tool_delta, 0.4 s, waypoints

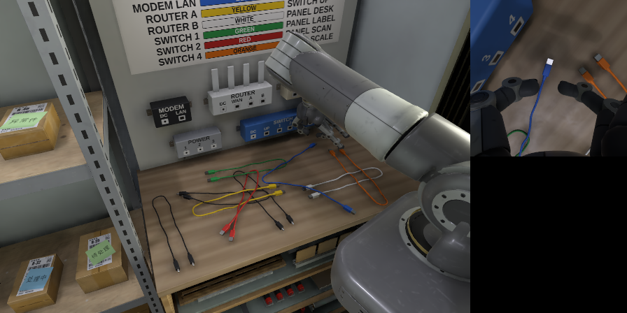R 294 643 1011, 20 95 24, 83 -3 -56, 26, tips 0 -26 158, 30 124 157, 0 24 160, -30 124 157. Base. Camera 711, -2 59 81, 100 4 0

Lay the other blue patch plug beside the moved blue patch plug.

R496500562494500492501t500500500i500500500m500500500r500500500 B500500500
